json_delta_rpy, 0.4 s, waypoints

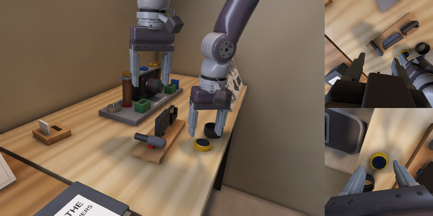R 399 75 54, 1 0 -100, 86 51 0, 67. L 540 138 192, 1 0 -100, -74 -67 -1, 66. Base. Camera 338 583 331, 32 -86 -40, -93 -37 5

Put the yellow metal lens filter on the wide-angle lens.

{"right": {"position": {"x": 0.9, "y": 0.9, "z": -41.1}, "rotation": {"roll": -0.1, "pitch": 0.2, "yaw": 0.0}}, "left": {"position": {"x": 0.0, "y": -0.1, "z": 0.1}}}
